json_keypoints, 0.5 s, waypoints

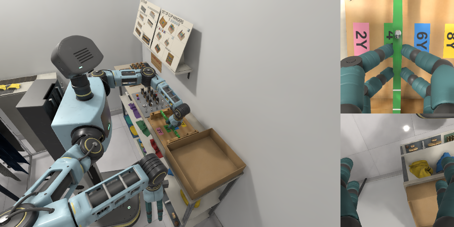R 290 -376 214, 0 0 -100, 0 100 0, 112, tips 19 -66 131, 19 66 131, -19 66 131, -19 -66 131. L 485 123 70, -11 39 -91, 96 28 0, 5, tips 19 11 130, 19 -11 130, -19 -11 130, -19 11 130. Base. Camera 260 -618 874, 20 71 -67, 98 -20 7
{"right": {"points": [290.3, -376.2, 334.2, 290.1, -441.8, 214.1, 290.0, -310.1, 214.3], "thumb": [18.6, -65.8, 131.2], "index": [18.6, 65.7, 131.2], "middle": [-18.6, 65.7, 131.2], "ring": [-18.6, -65.7, 131.2]}, "left": {"points": [497.6, 75.7, 179.9, 496.6, 126.0, 70.2, 472.5, 119.0, 70.1], "thumb": [18.6, 10.7, 129.9], "index": [18.6, -10.6, 130.4], "middle": [-18.6, -10.8, 130.0], "ring": [-18.6, 10.6, 129.8]}, "base": [0.0, 0.0, 0.000]}

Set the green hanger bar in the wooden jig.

{"right": {"points": [290.2, -376.0, 334.2, 290.1, -441.7, 214.2, 290.0, -310.0, 214.3]}, "left": {"points": [498.4, 76.1, 177.4, 505.7, 128.8, 67.7, 465.1, 117.1, 67.6], "thumb": [18.6, 20.7, 130.3], "index": [18.6, -21.1, 130.9], "middle": [-18.6, -21.3, 130.4], "ring": [-18.6, 20.6, 130.2]}, "base": [-0.1, 0.2, 0.000]}
